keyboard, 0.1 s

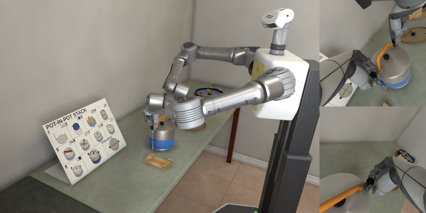R 93 672 1462, -14 99 0, 0 0 100, 17, tips 16 33 134, 26 68 136, 7 64 135, -11 44 65. L -8 672 1313, 12 99 6, 39 0 -92, 18, tips 16 -34 134, 25 -67 134, 6 -70 135, -11 -44 65. Base. Camera 822, 1 39 92, 100 -4 0

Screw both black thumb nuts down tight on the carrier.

R> thumb 0 -1 0 middle 0 1 -1 L> thumb 0 1 1
